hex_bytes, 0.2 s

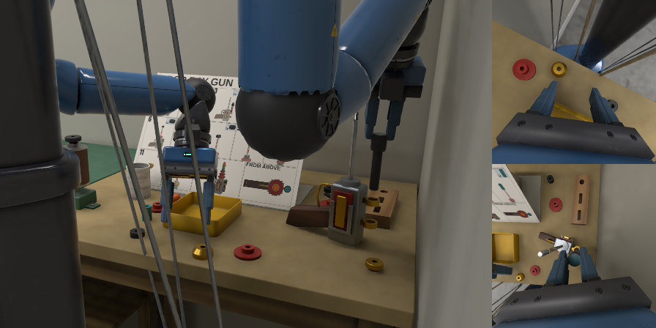R 228 142 733, 5 94 34, 99 0 -15, 24. L -99 307 735, -3 88 -47, -100 0 7, 62. Base. Camera 356, 1 27 96, 100 -2 0

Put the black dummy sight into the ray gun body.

7F2804871800800800FFF80080080080080080057C800800800
